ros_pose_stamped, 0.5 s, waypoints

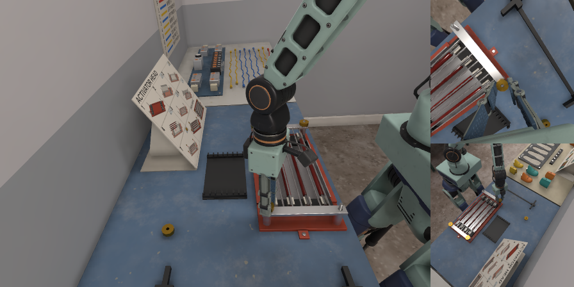R 380 30 86, -2 1 -100, 40 92 1, 29. Base. Camera 451 459 564, 8 -82 -57, -100 -4 -8
pose: {position: {x: 0.3801, y: 0.0299, z: 0.0864}, orientation: {x: -0.202, y: -0.979, z: -0.006, w: 0.009}}
gripper: {position: 0.0289}
base: {forward: 0.0000, left: 0.0000, turn_left: 0.000}

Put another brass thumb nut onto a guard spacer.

pose: {position: {x: 0.3823, y: 0.0297, z: 0.0844}, orientation: {x: -0.222, y: -0.975, z: -0.002, w: 0.006}}
gripper: {position: 0.0204}
